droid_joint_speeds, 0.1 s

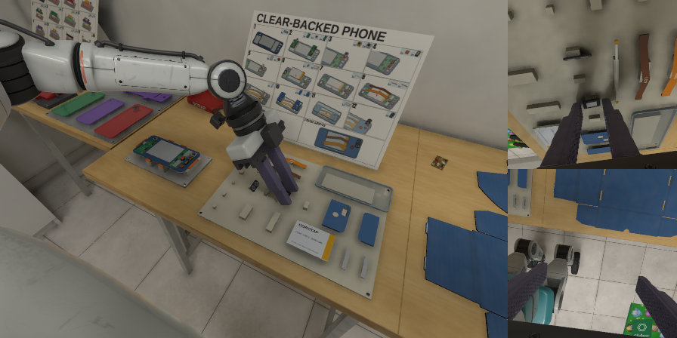R joints 170 58 -122 107 -41 115 -132, 279 -304 1199, 0 0 -100, 0 -100 0, 128. L joints 96 52 -106 101 116 -56 129, 465 128 876, 0 -53 -85, 100 0 0, 29. Torso joints 317. Base. Head 28 46. Camera 141 38 1287, 61 33 -72, 47 -88 0

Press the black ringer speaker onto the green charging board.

[0.00, 0.00, 0.00, 0.00, 0.00, 0.00, 0.00, 0.00, 0.00, 0.00, 0.00, 0.00, 0.00, 0.00, 0.00, 0.76, 0.000, 0.000, 0.000, 0.00, 0.00, 0.00]
